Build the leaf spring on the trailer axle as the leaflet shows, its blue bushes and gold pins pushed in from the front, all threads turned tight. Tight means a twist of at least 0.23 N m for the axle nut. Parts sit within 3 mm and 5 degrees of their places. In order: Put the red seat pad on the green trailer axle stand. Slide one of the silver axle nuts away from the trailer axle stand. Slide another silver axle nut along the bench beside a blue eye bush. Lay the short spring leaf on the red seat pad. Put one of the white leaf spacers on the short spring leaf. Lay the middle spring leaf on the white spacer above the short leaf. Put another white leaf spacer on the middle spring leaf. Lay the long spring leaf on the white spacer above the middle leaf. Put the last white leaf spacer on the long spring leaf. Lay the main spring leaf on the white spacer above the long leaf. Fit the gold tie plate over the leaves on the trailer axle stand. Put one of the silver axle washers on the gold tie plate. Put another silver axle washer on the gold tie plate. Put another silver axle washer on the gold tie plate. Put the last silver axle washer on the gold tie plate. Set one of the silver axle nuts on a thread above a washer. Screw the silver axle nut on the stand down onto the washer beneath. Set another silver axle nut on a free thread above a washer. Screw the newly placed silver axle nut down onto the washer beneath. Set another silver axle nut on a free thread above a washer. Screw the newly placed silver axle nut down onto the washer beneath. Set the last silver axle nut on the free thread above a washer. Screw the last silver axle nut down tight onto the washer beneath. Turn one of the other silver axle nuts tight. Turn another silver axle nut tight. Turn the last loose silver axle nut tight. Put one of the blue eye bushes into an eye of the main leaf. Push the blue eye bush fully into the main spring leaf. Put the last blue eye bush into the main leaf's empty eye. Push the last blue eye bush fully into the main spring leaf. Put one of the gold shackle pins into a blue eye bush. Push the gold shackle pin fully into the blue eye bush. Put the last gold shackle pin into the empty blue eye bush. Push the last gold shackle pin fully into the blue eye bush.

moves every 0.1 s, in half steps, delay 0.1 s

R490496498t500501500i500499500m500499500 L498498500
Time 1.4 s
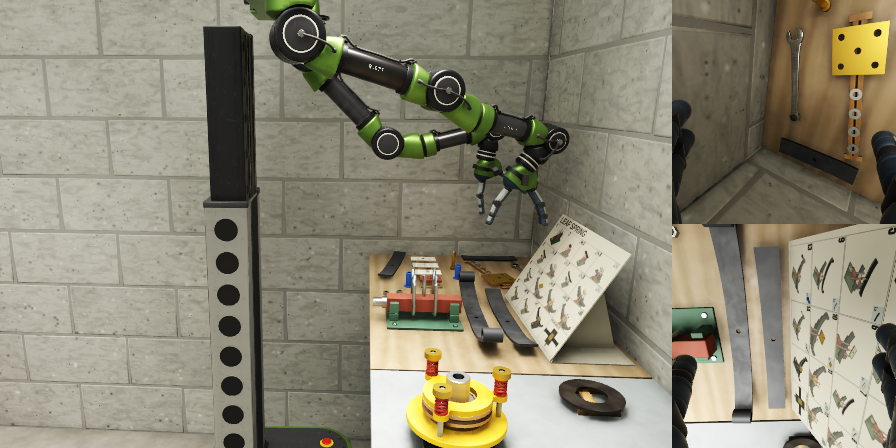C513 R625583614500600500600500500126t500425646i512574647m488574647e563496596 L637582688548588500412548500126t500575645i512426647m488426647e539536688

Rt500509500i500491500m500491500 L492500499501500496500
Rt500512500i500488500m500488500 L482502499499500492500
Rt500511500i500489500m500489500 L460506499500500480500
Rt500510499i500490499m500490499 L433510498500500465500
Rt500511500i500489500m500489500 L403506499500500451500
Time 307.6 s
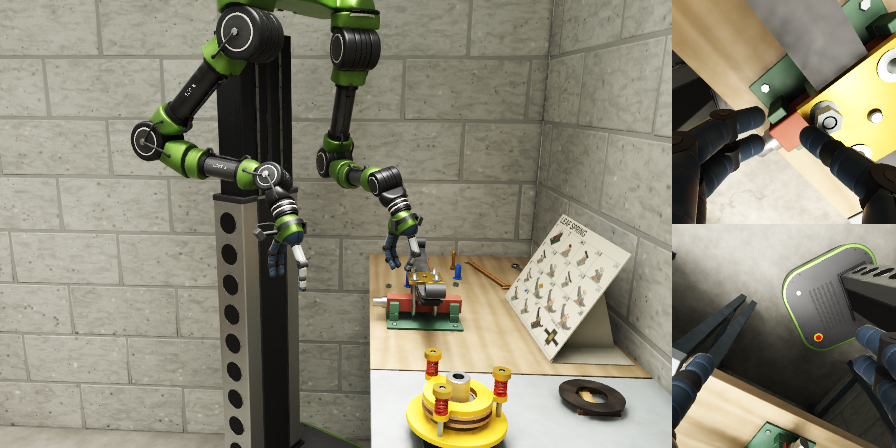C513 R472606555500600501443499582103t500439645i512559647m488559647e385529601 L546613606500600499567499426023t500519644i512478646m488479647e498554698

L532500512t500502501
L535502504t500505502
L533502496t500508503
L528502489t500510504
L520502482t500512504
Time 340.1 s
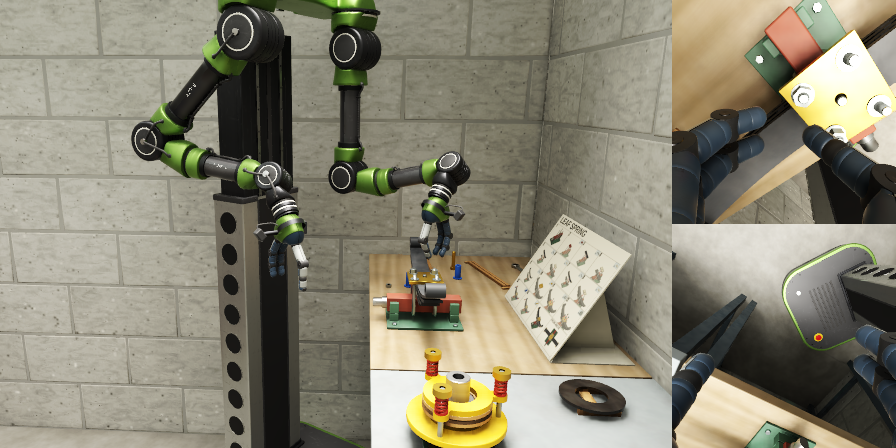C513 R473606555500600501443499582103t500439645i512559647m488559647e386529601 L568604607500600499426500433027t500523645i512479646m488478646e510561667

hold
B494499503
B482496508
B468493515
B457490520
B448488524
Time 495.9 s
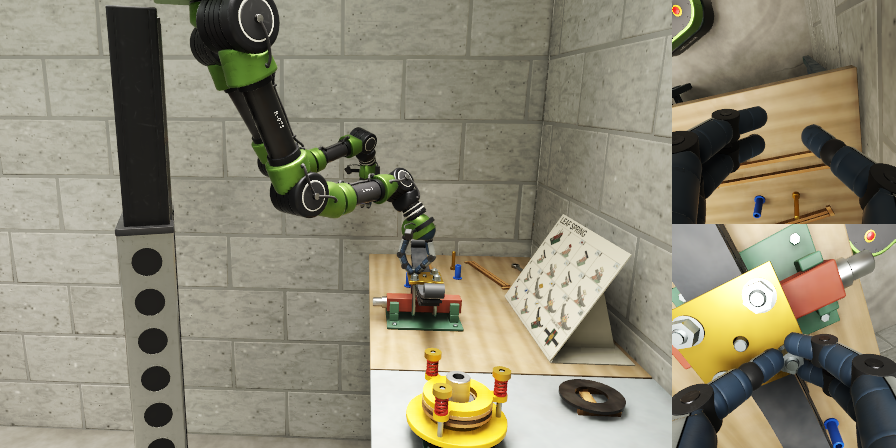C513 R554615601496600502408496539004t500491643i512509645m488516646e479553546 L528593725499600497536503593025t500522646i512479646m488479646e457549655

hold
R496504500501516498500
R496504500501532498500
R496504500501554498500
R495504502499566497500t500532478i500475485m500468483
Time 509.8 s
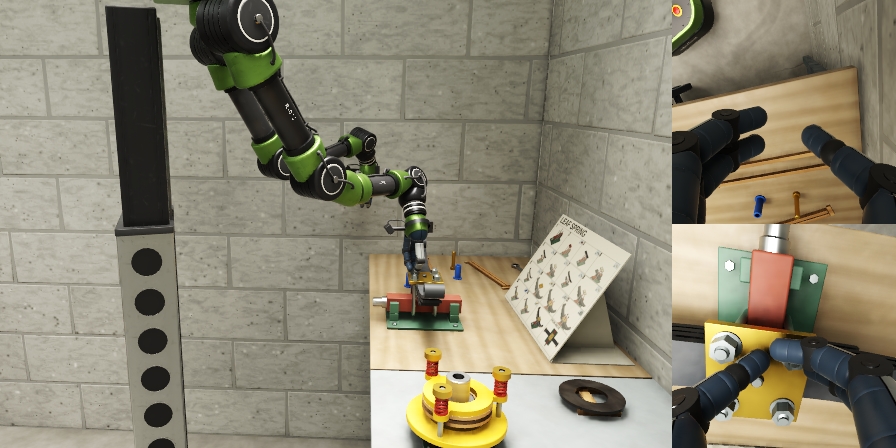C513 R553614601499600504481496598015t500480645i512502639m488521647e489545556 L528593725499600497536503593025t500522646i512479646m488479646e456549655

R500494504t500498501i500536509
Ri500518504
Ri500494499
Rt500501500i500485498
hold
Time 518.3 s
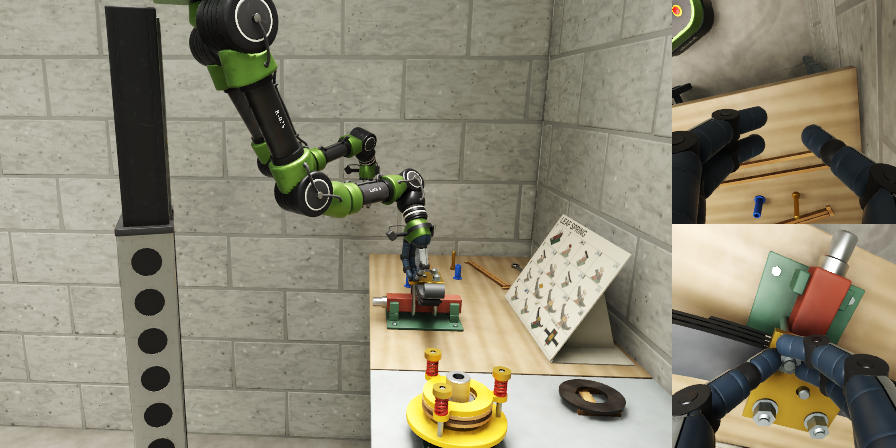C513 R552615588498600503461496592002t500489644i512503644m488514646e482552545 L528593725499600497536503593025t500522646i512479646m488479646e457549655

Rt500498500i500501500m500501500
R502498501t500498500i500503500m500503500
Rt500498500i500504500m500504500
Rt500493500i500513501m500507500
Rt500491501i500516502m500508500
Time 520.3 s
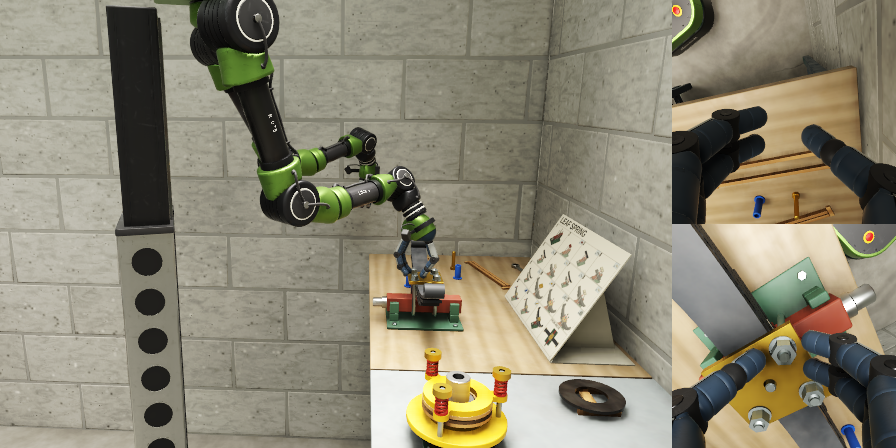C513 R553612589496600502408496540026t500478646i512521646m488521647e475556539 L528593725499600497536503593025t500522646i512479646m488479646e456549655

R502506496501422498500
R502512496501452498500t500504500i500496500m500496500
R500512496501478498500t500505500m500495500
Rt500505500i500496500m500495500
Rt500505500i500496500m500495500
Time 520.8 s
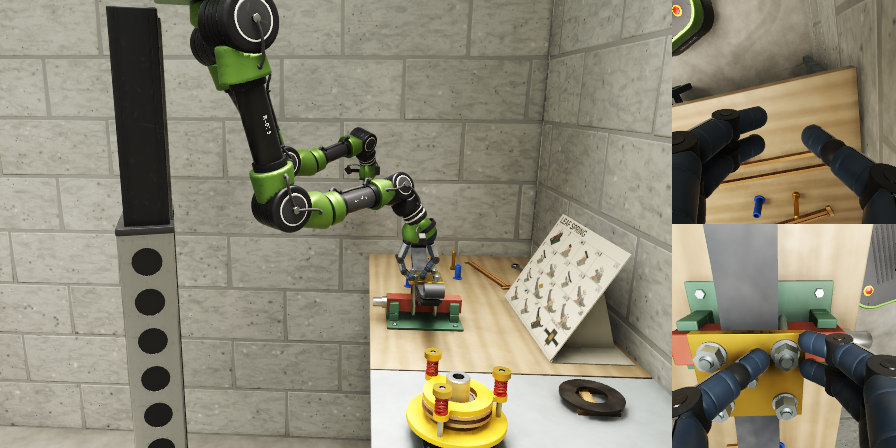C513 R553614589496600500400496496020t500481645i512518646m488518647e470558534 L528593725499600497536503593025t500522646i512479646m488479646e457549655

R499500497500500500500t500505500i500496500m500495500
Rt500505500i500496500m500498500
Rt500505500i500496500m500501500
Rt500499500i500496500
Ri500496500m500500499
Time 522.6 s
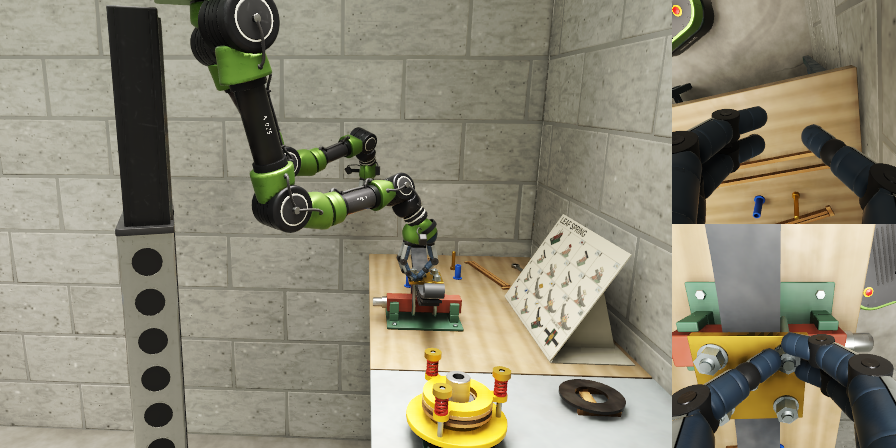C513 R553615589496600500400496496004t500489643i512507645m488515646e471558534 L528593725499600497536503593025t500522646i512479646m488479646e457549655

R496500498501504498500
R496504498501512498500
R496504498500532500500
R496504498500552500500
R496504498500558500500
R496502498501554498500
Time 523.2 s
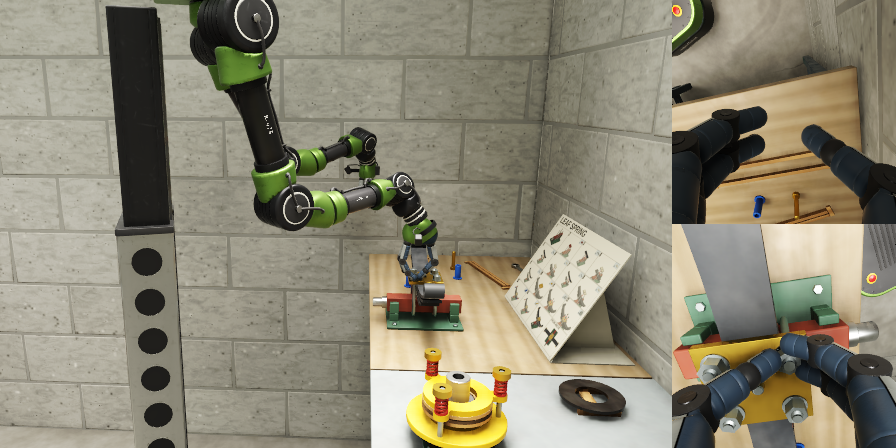C513 R553615589496600501401496515003t500490643i512505644m488515646e472558535 L528593725499600497536503593025t500522646i512479646m488479646e456549655

R496502498501536498500t500533478i500479487m500469483
hold
Rt500530480i500490494m500467482
hold
R491502496498502499500
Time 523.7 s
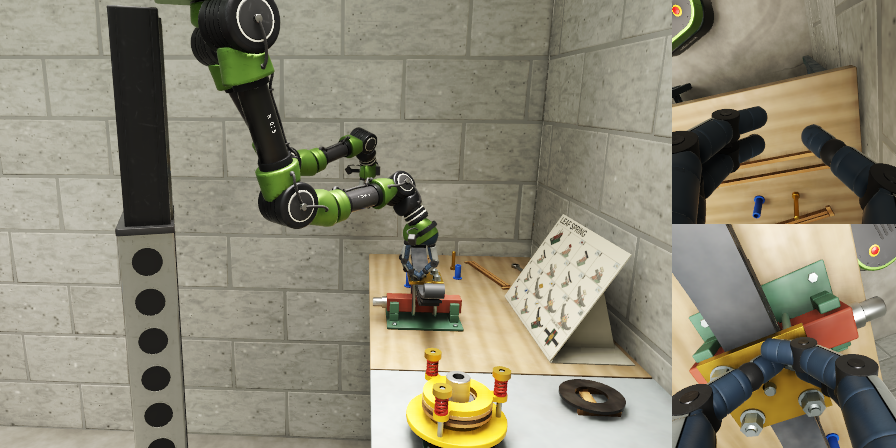C513 R554615589497600502406496534000t500492642i512493638m488515646e473557537 L528593725499600497536503593025t500522646i512479646m488479646e457549655

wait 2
R491500496t500518491i500495497m500481492
R491496496t500502500i500499500m500498500
Rt500499500i500501500m500501500
Rt500498500i500503500m500503500
Rt500497499i500504500m500505500
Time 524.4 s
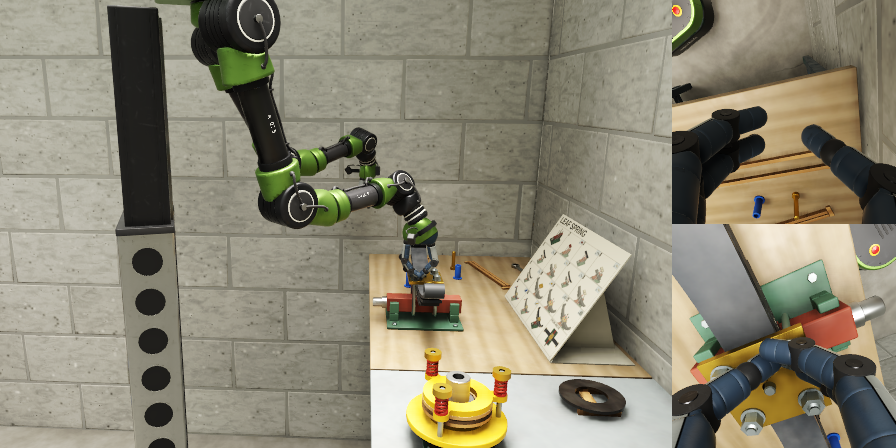C513 R554614589497600502406496535000t500489644i512492638m488515646e473557537 L528593725499600497536503593025t500522646i512479646m488479646e456549655

Rt500494500i500514503m500508500
R495498497t500491501i500522506m500508500
Rt500492502i500523508m500503500
R497490501i500525509m500499501
R497488501t500497501i500523507m500497500
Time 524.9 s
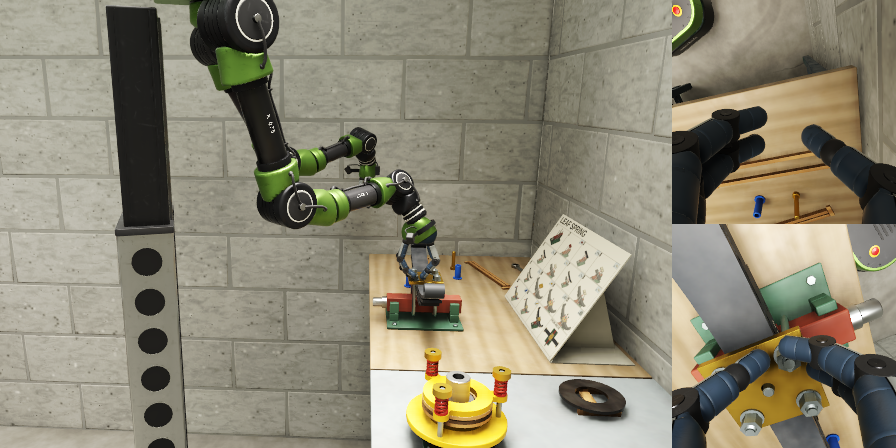C513 R553614589497600502406497535019t500480644i512510643m488523646e473557537 L528593725499600497536503593025t500522646i512479646m488479646e456549655

Ri500509502m500498500
Ri500501500
R498496495i500497499
R498498495
Ri500498500
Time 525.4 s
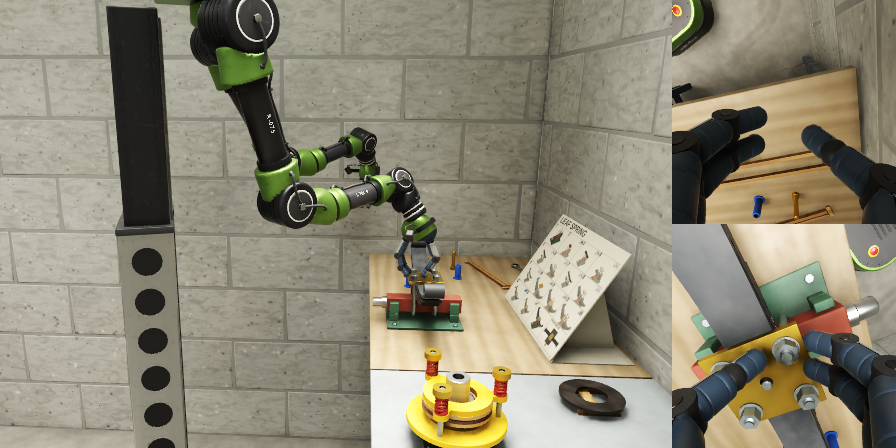C513 R553612589497600502406497535026t500478645i512522647m488521647e473557537 L528593725499600497536503593025t500522646i512479646m488479646e456549655

hold
R498498499500494500500
R498498499500484500500
R498502499500478500500
R500510500500480500500
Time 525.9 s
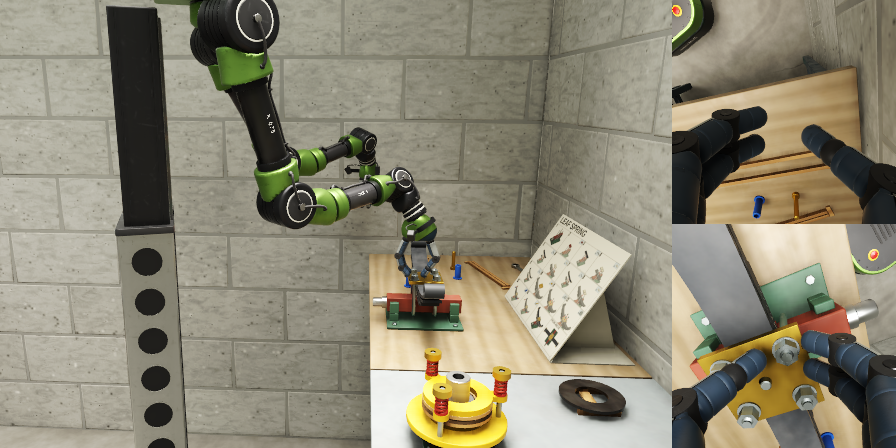C513 R553612589497600501405497530026t500478645i512521647m488521647e473557537 L528593725499600497536503593025t500522646i512479646m488479646e457549655

R500514500
R500510500500494500500
hold
hold
Rt500504501i500495500m500495500
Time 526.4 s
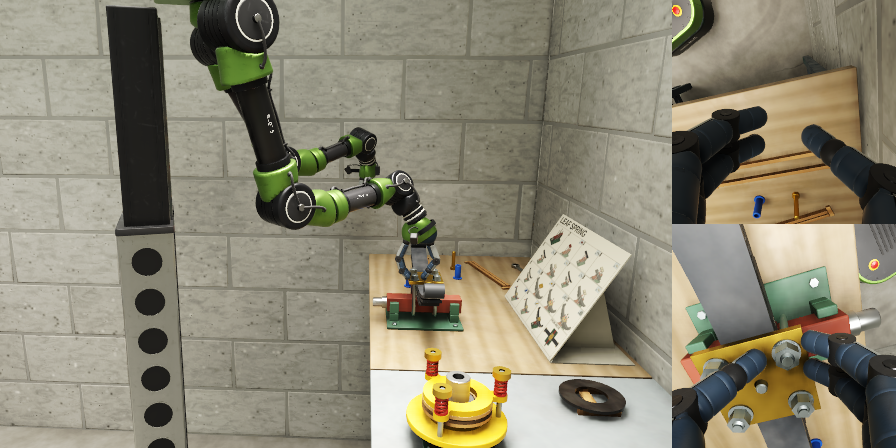C513 R553614589497600501403496523026t500478645i512521647m488521647e472557536 L528593725499600497536503593025t500522646i512479646m488479646e457549655

hold
Rt500504500i500495500m500495500
Rt500505500i500495500m500495500
Rt500506500i500495500m500495500
Ri500495500m500495500
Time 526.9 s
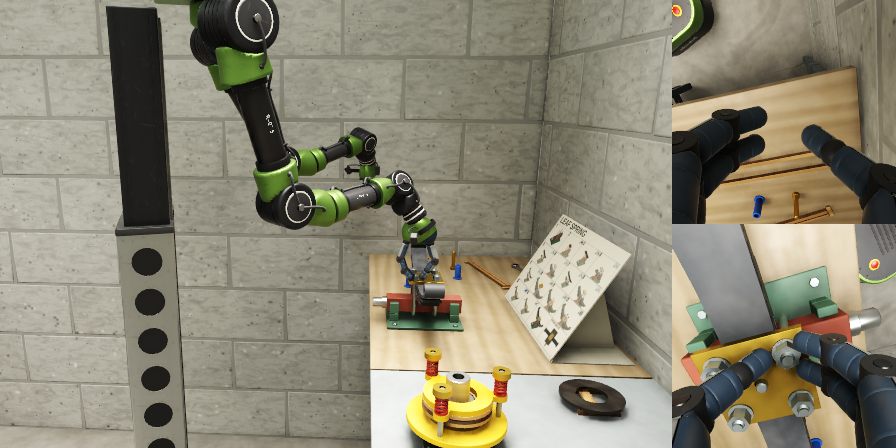C513 R553614589497600501403497523014t500484646i512515647m488515647e472557536 L528593725499600497536503593025t500522646i512479646m488479646e457549655

Rt500505500i500499500m500498500
Rt500507497i500494498m500494498
Rt500522488i500482492m500483492
Rt500533477i500472484m500473485
Rt500535475i500470483m500470483
Ri500470482m500469482
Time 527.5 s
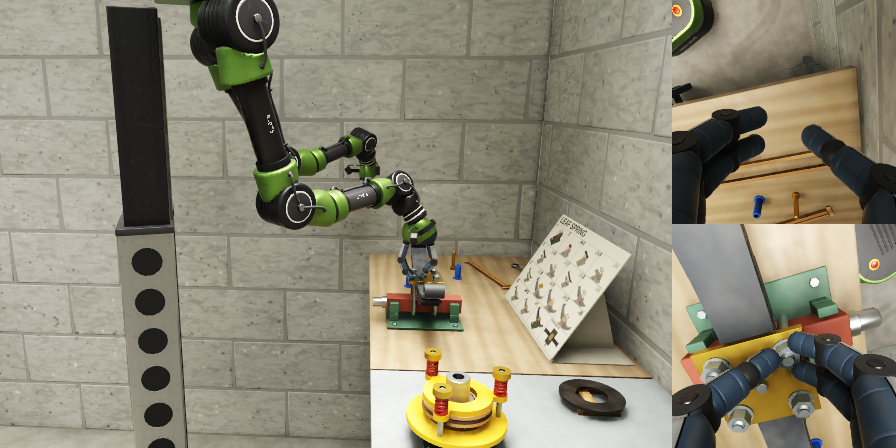C513 R553614589496600501403496523006t500489644i512511646m488512646e472557536 L528593725499600497536503593025t500522646i512479646m488479646e457549655

hold
hold
R497502496501504498500
R497504496501512498500
R497506496499534497500
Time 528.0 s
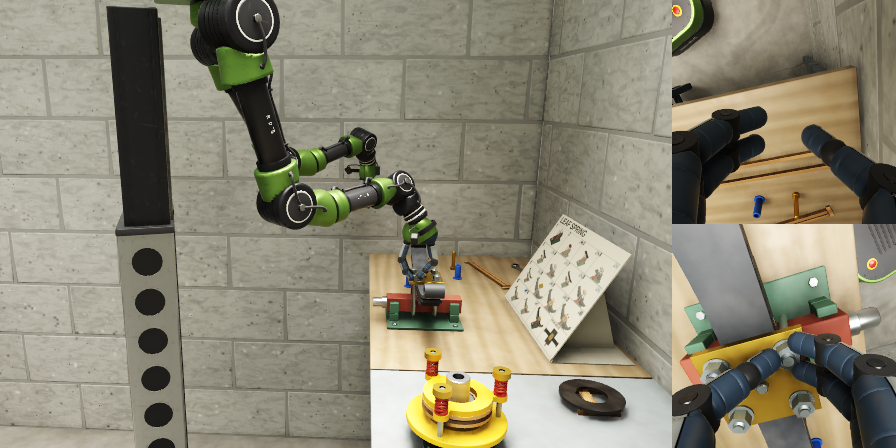C513 R553614589496600501403495524006t500489644i512511646m488512646e473557536 L528593725499600497536503593025t500522646i512479646m488479646e456549655

R497506496499552497500
R497504496499560497500
R497504496499554497500
R498504499499536497500
Rt500533478i500472484m500467481
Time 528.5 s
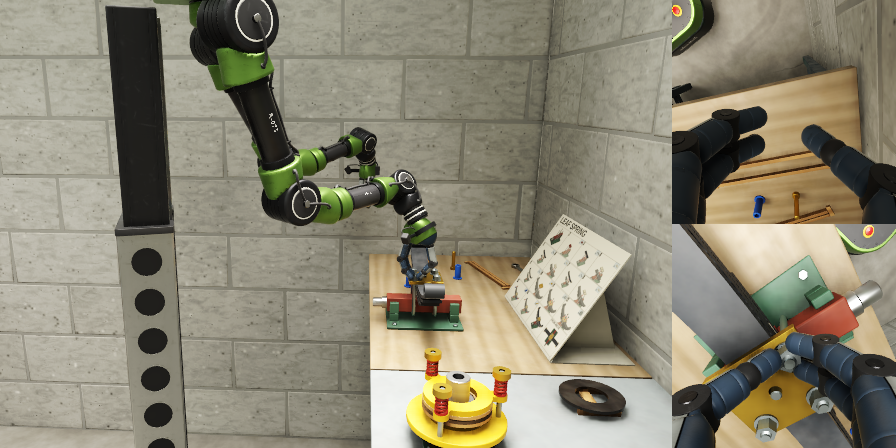C513 R553615589496600503416495554005t500490643i512510646m488514647e475556539 L528593725499600497536503593025t500522646i512479646m488479646e457549655

R497504501499508497500
hold
hold
hold
R497504501499516497500
R497504501499532497500m500466480
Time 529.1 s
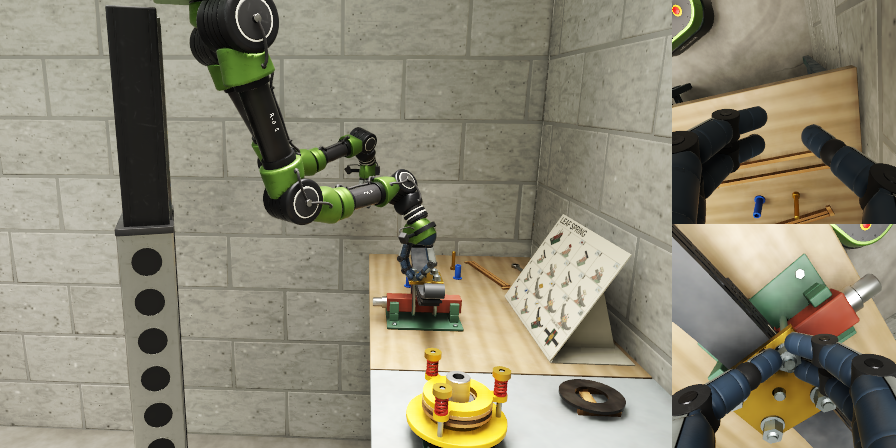C513 R553615589496600503419495558005t500490644i512509646m488514647e476556540 L528593725499600497536503593025t500522646i512479646m488479646e457549655

R497504501499552497500
R497504501499566497500
R497504501499566497500i500475485
R499504502497556496500i500476486m500467481
R501504503497538496500
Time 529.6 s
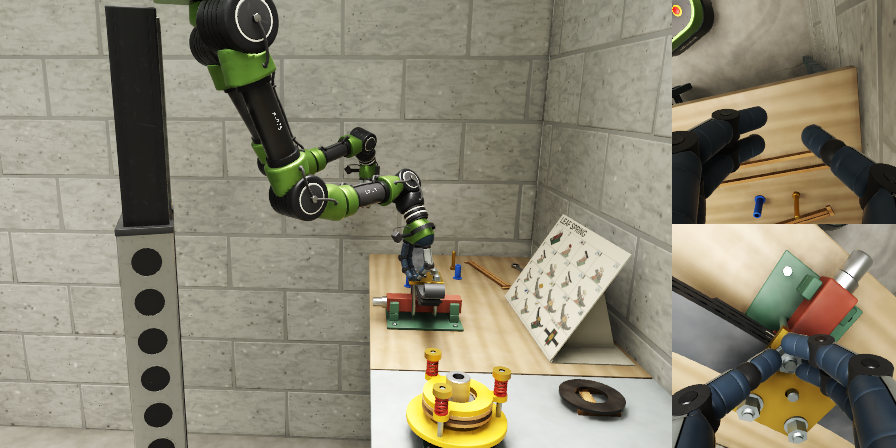C513 R553615588497600504442495582004t500490644i512507645m488515647e480554543 L528593725499600497536503593025t500522646i512479646m488479646e457549655

R501504503i500486492m500462478
Rt500530480i500490493m500464479
Rt500529481
Ri500490494
hold
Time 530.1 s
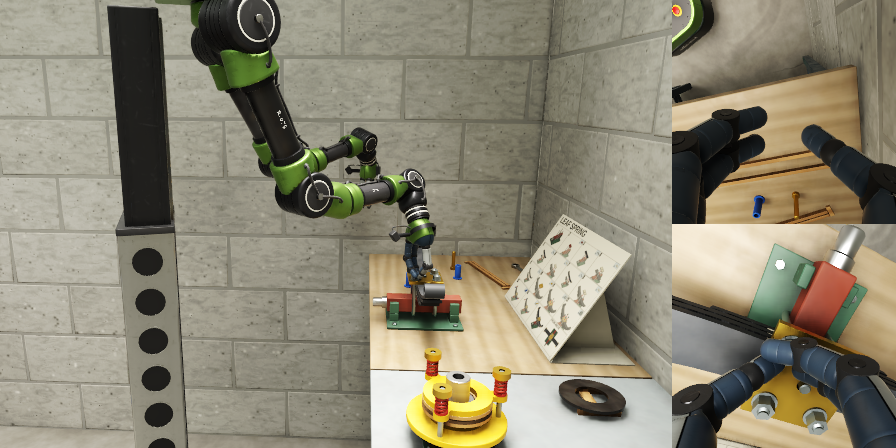C513 R554615588499600504456496590000t500492642i512493638m488513646e482553545 L528593725499600497536503593025t500522646i512479646m488479646e457549655

R490502502t500516492i500495497m500482492
R490498502t500501500i500500499m500499500
Rt500499500i500502500m500502500
Rt500498500i500503501m500503500
R493498501t500498500i500504501m500504500
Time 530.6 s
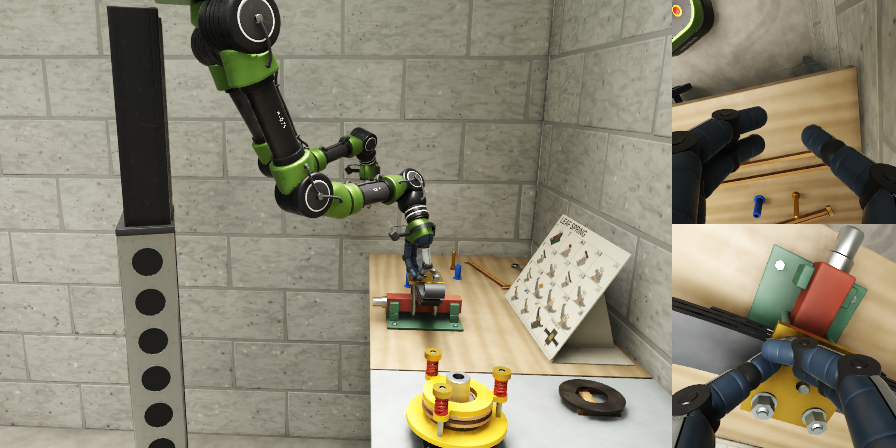C513 R554614589499600504457496590000t500489643i512494638m488514646e481553545 L528593725499600497536503593025t500522646i512479646m488479646e456549655

Rt500492500i500516504m500508500
Rt500489501i500521506
R497496501t500492502i500526509m500504500
R498492504i500531510
R497486505i500534511
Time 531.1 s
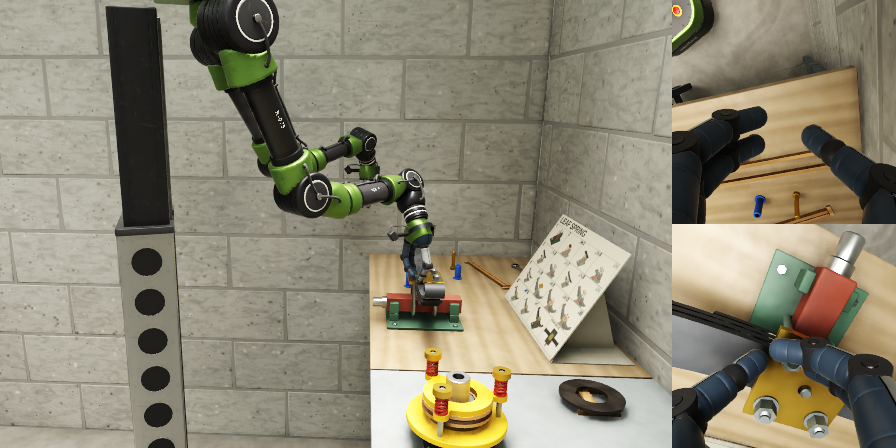C513 R553614588499600503457497590016t500479645i512502639m488521646e481553545 L528593725499600497536503593025t500522646i512479646m488479646e456549655

R500488504i500531508
R500490500i500508502
Ri500494499
Rt500499500i500489498
Ri500491498
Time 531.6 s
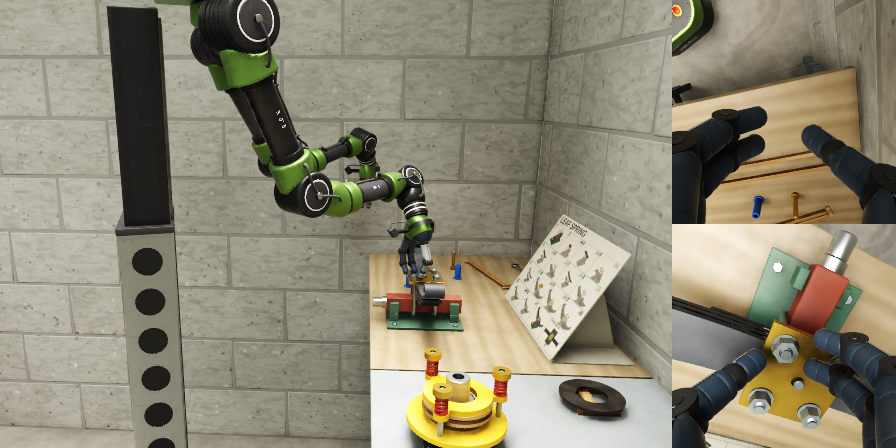C513 R553612589499600503456497590029t500478645i512528648m488521646e481553545 L528593725499600497536503593025t500522646i512479646m488479646e456549655

Ri500495499
R498500499500498500500
R498500499500484500500
R500498500500468500500
R499498497500444500500
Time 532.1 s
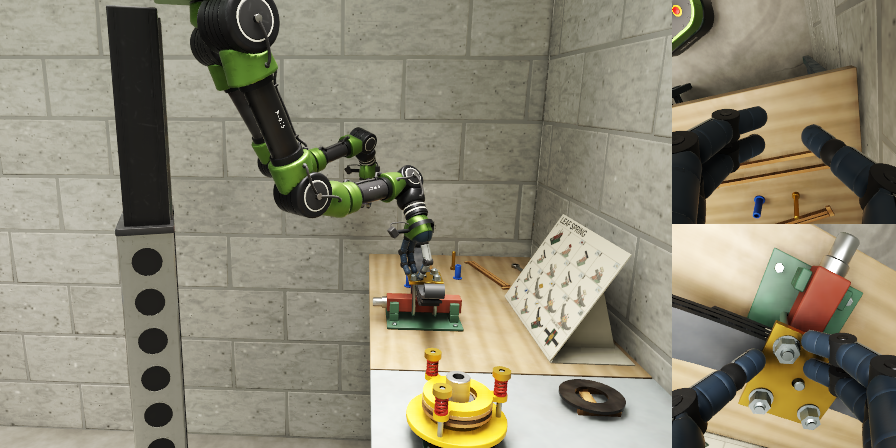C513 R553612589499600503453497588027t500478645i512521646m488521646e481553545 L528593725499600497536503593025t500522646i512479646m488479646e457549655

R499500497500432500500
R499506497500442500500
R499512497500462500500t500504500i500496500m500496500
R499512497t500505500m500495500
Ri500496500
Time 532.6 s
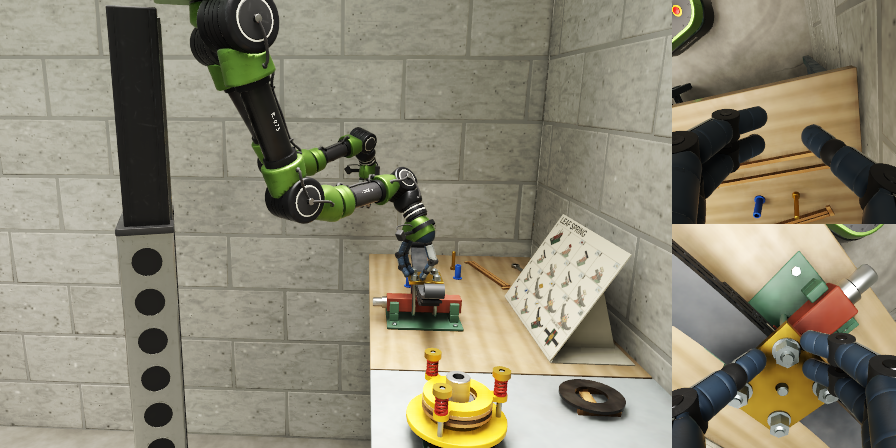C513 R553614589497600502424497565023t500479645i512519646m488520646e477555541 L528593725499600497536503593025t500522646i512479646m488479646e456549655

Rt500505500i500495500m500495500
Rt500505500m500495500
Ri500495500m500495500
Rt500505500i500495500m500501500
Rt500505500i500495500m500501500
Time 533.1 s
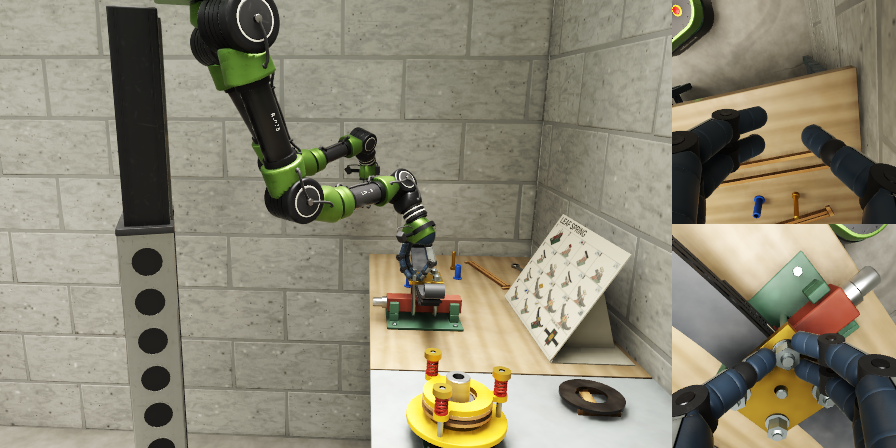C513 R553614589497600502423497564011t500486646i512513647m488515647e477555541 L528593725499600497536503593025t500522646i512479646m488479646e457549655

Rt500501500i500499500m500498500
Rt500514493i500489495m500485495
Rt500527483i500478488m500474488
Rt500536474i500470483m500468482
Rt500534475i500471483
Rt500534476i500470483m500468482
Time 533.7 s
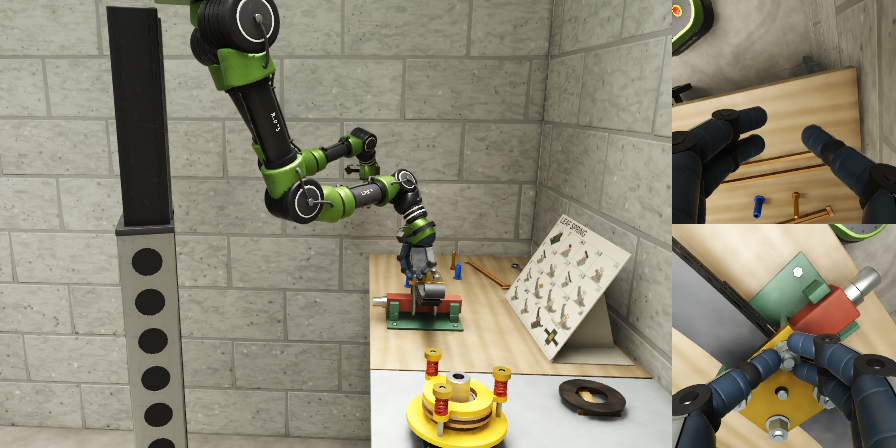C513 R553614589497600502423496564005t500490644i512511646m488513647e477555541 L528593725499600497536503593025t500522646i512479646m488479646e457549655

hold
hold
R499502497499504497500
R499504497499512497500
R497506496499534497500
R497506496499552497500
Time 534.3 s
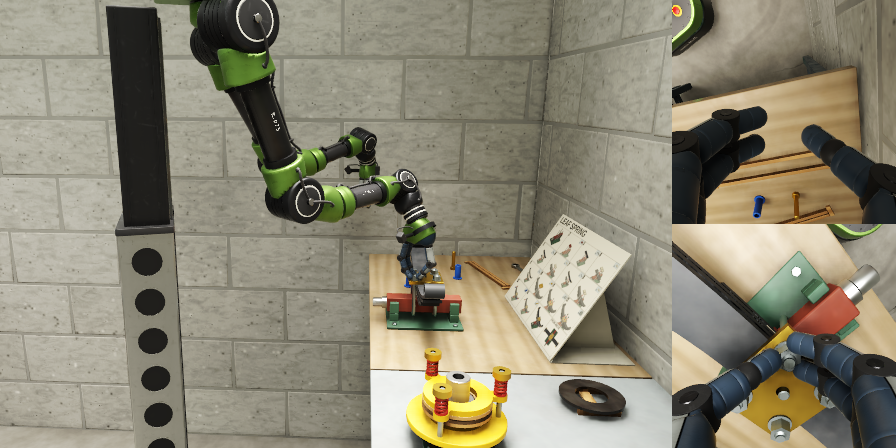C513 R553614589497600503426496567005t500490644i512511646m488513647e477555541 L528593725499600497536503593025t500522646i512479646m488479646e456549655

R497504496498560499500
R498504499498554499500
R500504500499536497500t500533477i500473484m500466481
R500504500499520497500
Ri500477486m500465480
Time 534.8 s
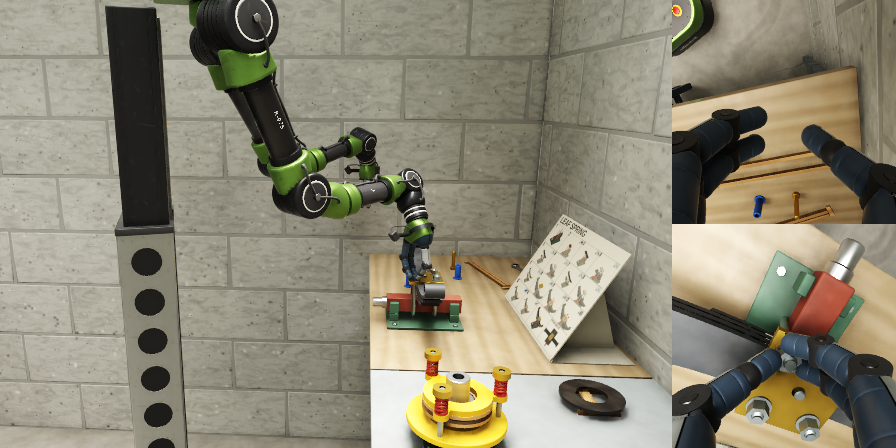C513 R553615588497600504452495587004t500490644i512506645m488515647e481553544 L528593725499600497536503593025t500522646i512479646m488479646e457549655

hold
hold
R502502501t500518491i500489494m500480492
R502498501t500499500i500500501m500499500
Rt500498500i500502500m500501500
Rt500498500i500503500m500503500
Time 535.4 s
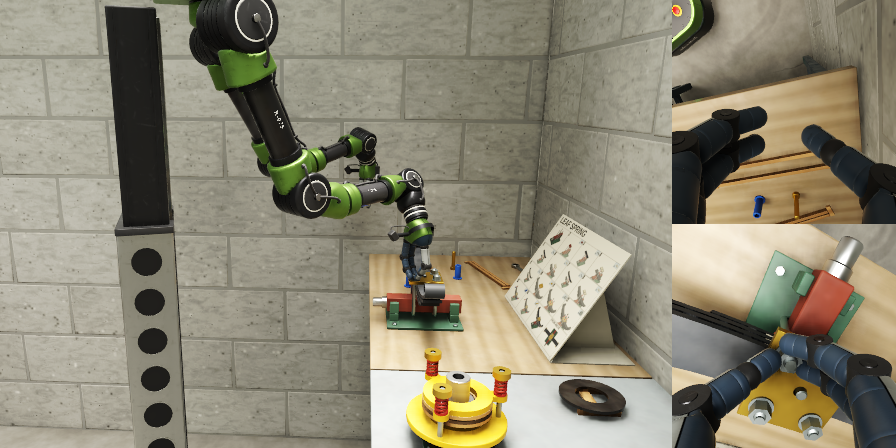C513 R553614588498600504453495588005t500489644i512506645m488515647e481553544 L528593725499600497536503593025t500522646i512479646m488479646e457549655

Rt500498500i500504500m500504500
R502498501t500493500i500513501m500507500
Rt500490501i500516501m500507500
R500496500t500492501i500516502
R499490497t500497501i500510501m500499500
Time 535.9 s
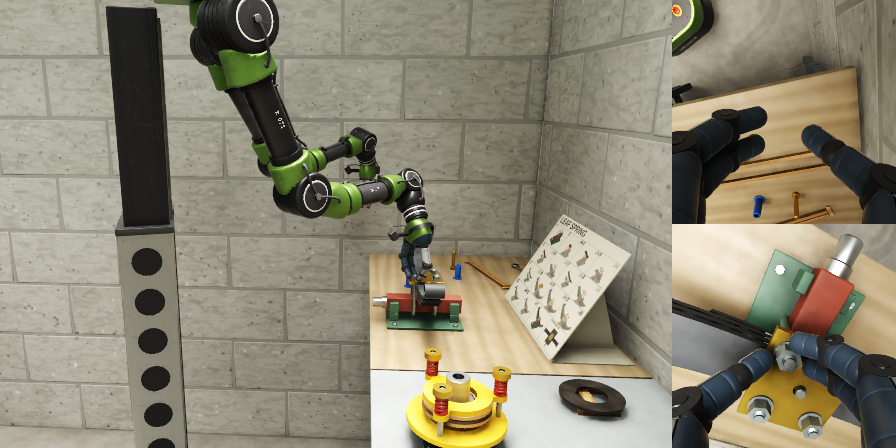C513 R553614589498600504454496589021t500481644i512516646m488522647e481553545 L528593725499600497536503593025t500522646i512479646m488479646e457549655

R497484496i500502501
R497486496i500498500
Ri500497500
hold
hold
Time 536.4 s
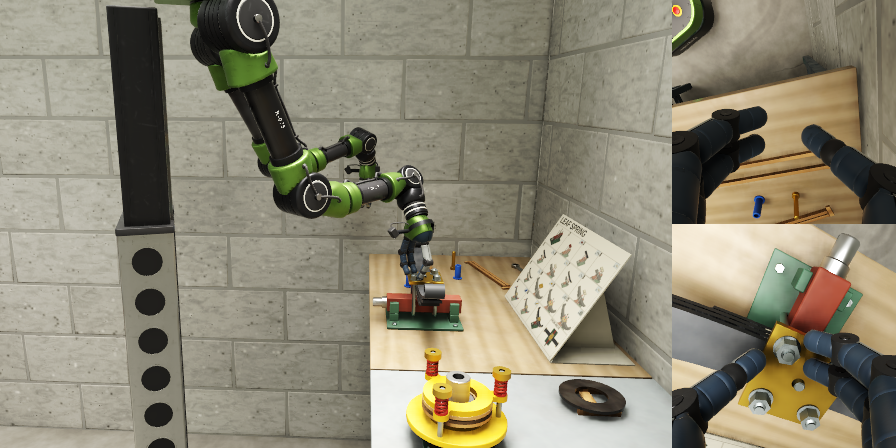C513 R553612589499600504454496589027t500478645i512522647m488521647e481553544 L528593725499600497536503593025t500522646i512479646m488479646e456549655

R501498498500478500500
R501500498500458500500
R499506497500452500500
R498512499500462500500t500504500i500496500m500495500
R498512499501478498500t500505500i500495500
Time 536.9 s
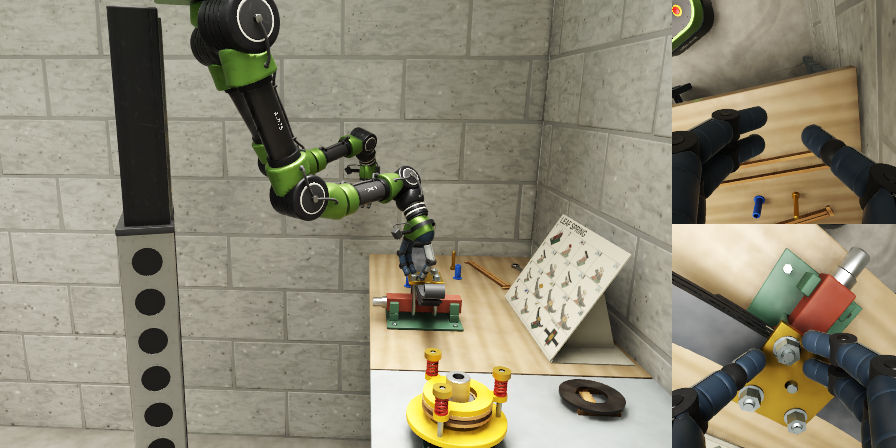C513 R553613589498600503437496578026t500478645i512521647m488521647e479554543 L528593725499600497536503593025t500522646i512479646m488479646e457549655

Rt500505500i500495500m500494500
Rt500505500i500495500m500494500
Rt500505500i500495500m500494500
Rt500505500i500495500m500499499
Rt500505500i500495500m500500499
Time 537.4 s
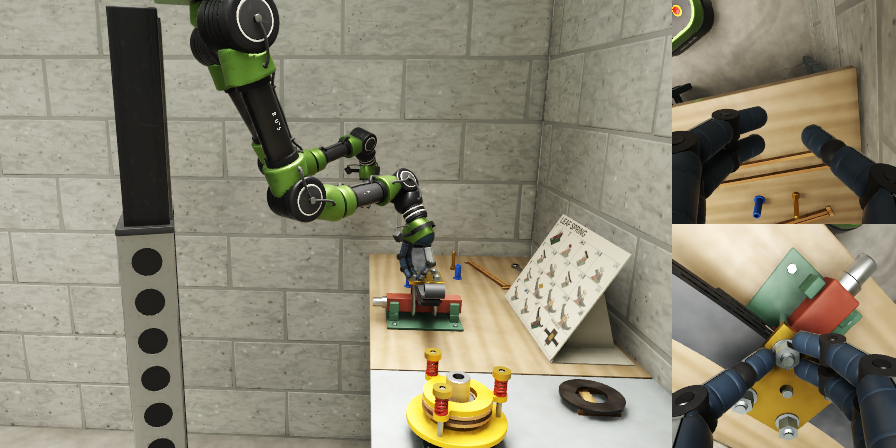C513 R553614589498600503432497573011t500486645i512514647m488514647e478555542 L528593725499600497536503593025t500522646i512479646m488479646e457549655

Rt500506497i500495498m500493497
Rt500520489i500484492m500480492
Rt500531479i500474485m500471485
Rt500526485i500479490m500476489
Rt500525486
hold
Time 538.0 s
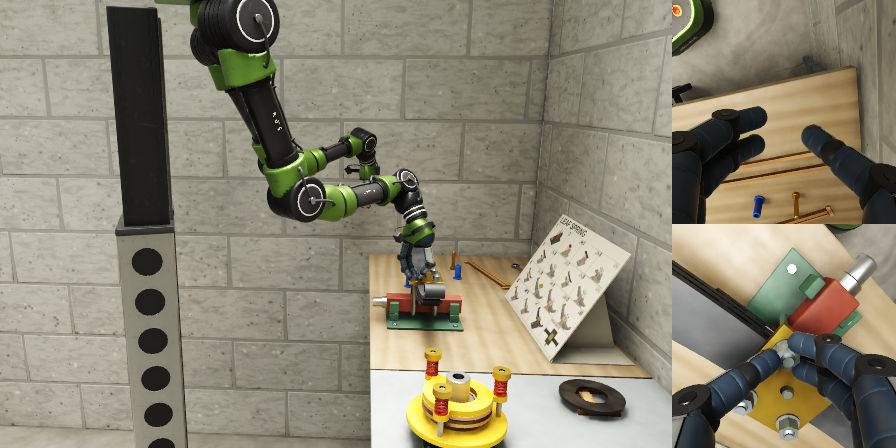C513 R553614589498600503432496573006t500489644i512512646m488513646e478555542 L528593725499600497536503593025t500522646i512479646m488479646e457549655

hold
R499502497498504499500
R499504497498514499500
R497506496498534499500
R497506496498554499500t500527483i500476487m500473486
R497504496498560499500t500531480i500474486m500470484
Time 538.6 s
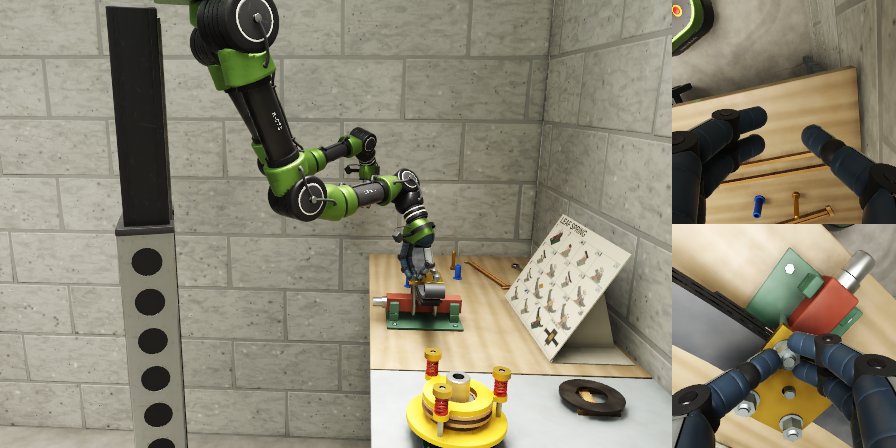C513 R553615589498600504437496578006t500489644i512511646m488513647e479554543 L528593725499600497536503593025t500522646i512479646m488479646e456549655

R499504497498554499500t500534477i500472484m500467482
R499504497498536499500i500473484m500466481
hold
R501504498t500533477
hold
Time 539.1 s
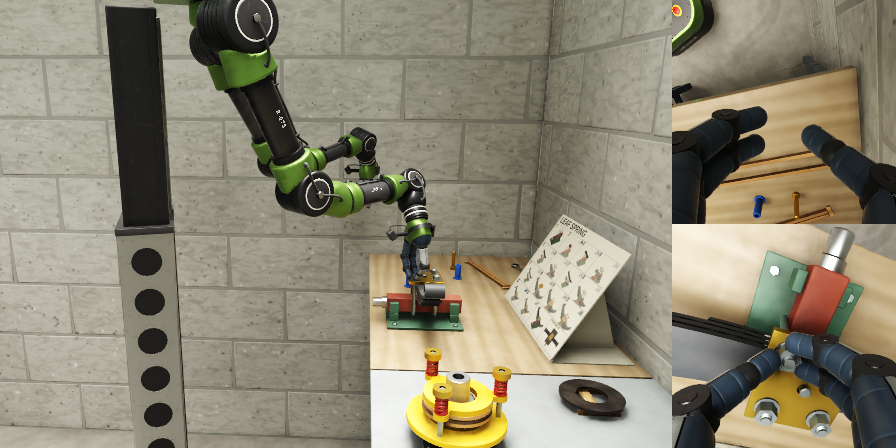C513 R553615589498600504464495593006t500489644i512510646m488514647e482552545 L528593725499600497536503593025t500522646i512479646m488479646e457549655

hold
R501504498498514499500
R501504498498526499500
R501504498496536498500
R501504498496538498500
R503504499496528498500i500475485m500464480
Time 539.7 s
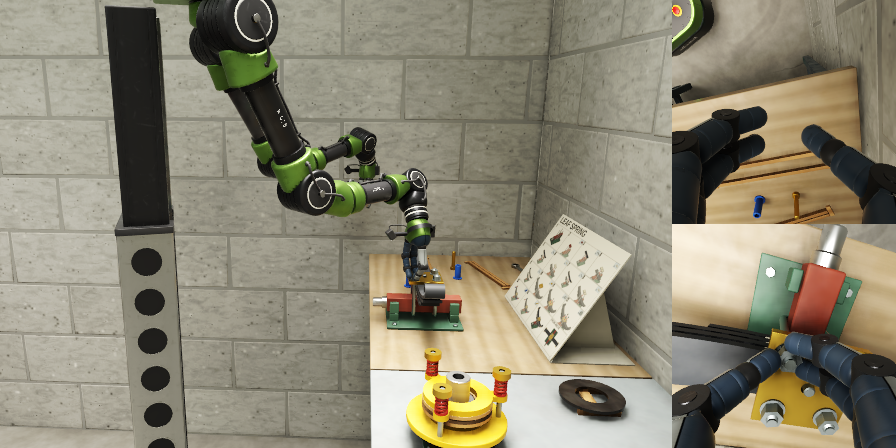C513 R552615588498600505474495596006t500489644i512509646m488515647e484552546 L528593725499600497536503593025t500522646i512479646m488479646e457549655

R503504499
hold
Rt500530480i500489493m500463479
hold
hold
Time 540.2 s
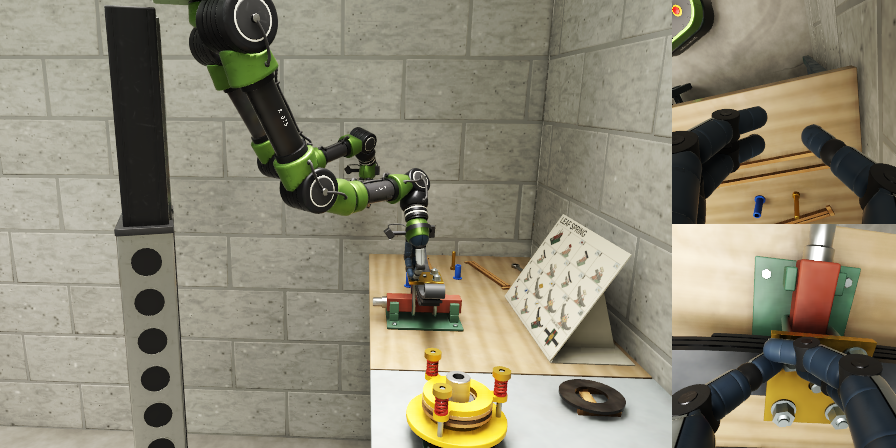C513 R552614588499600504485496599000t500491642i512495638m488516647e485551547 L528593725499600497536503593025t500522646i512479646m488479646e457549655

R501502503t500516492i500495497m500479491
R501500503t500501500i500499500m500500501
Rt500499500i500501500m500502500
R502500501t500498500i500503500m500503500
Rt500498499i500504500m500505500
